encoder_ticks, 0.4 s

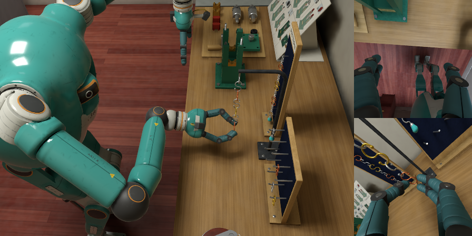R joints 74 42 -73 116 -18 -85 -134, 589 -58 112, 97 5 -23, -12 -73 -67, 14, tips 0 -16 145, 12 16 147, -12 15 147. L joints 103 74 -57 117 -76 100 -21, 434 200 229, 0 0 -100, 0 -100 0, 126, tips 0 75 145, 12 -74 147, -12 -74 147. Torso joints 411. Base. Camera 514 -759 940, -9 66 -74, 100 7 -6
2893,2529,1217,3369,1848,1080,518,14,0,-16,145,12,16,147,-12,15,147,3224,2891,1396,3380,1182,3185,1809,126,0,75,145,12,-74,147,-12,-74,147,411,0,0,2048

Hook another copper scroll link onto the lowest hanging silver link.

2893,2529,1217,3369,1848,1080,518,18,0,-18,145,12,18,147,-12,18,147,3224,2891,1396,3380,1182,3185,1809,126,0,75,145,12,-74,147,-12,-74,147,411,0,0,2048
